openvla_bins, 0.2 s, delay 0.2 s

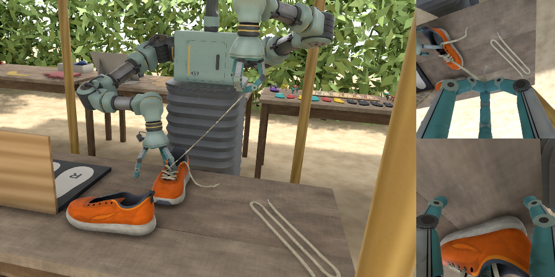R -178 115 1233, 9 97 21, 94 -15 32, 142, tips 0 -82 146, 71 41 146, -71 41 146. L 100 -131 946, -4 95 32, 100 3 5, 0, tips 0 6 134, 5 -4 133, -6 -5 134. Base. Camera 535, 5 -95 -32

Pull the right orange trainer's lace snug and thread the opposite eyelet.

128 128 128 128 128 128 239 128 128 128 128 128 128 128 128 128 130 127 126 128 128 128 0 128 128 128 128 128 128 128 128 128 128 128 128
